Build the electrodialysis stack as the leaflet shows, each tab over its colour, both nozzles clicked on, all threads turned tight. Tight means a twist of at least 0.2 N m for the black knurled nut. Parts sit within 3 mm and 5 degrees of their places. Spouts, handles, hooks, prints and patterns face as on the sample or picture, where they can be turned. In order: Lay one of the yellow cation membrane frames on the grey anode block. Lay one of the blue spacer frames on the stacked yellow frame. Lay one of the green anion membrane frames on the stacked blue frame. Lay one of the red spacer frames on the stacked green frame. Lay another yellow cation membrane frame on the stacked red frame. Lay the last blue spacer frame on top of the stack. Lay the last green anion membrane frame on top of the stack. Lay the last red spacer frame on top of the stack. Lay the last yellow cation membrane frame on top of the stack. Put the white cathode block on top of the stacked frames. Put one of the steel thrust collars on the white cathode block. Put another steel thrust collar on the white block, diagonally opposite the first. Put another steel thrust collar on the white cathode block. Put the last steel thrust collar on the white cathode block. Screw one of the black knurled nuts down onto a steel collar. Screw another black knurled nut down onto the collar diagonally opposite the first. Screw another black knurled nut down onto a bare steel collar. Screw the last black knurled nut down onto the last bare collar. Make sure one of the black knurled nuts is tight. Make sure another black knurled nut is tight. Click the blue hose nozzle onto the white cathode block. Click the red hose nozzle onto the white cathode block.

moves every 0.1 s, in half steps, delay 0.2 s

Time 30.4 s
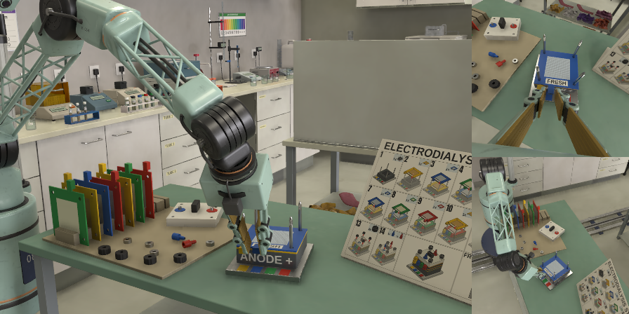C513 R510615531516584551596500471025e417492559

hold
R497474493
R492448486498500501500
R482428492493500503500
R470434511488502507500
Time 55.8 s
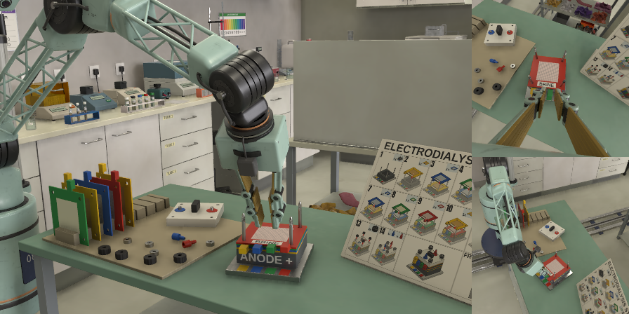C513 R515599530514589543595501468025e418485566

R421480579470504518500
R420478582471504519500
R420480582471504519500
R420482583471502519500
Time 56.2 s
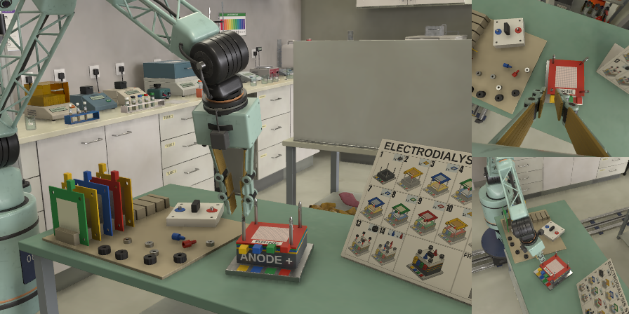C513 R499596545508596526593502464025e407463585

R421480585471504519507
R425480586472504521500
R429482589474504521500
R429480591473504519500
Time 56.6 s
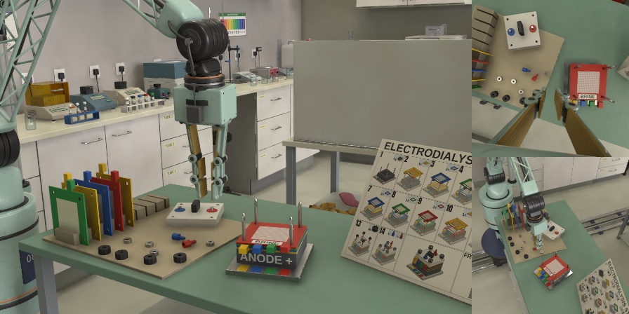C513 R483592562498600505592504460025e395447606

R429482591473506519500
R429480591474506521500
R429480591474506521500
R431482590473506519500
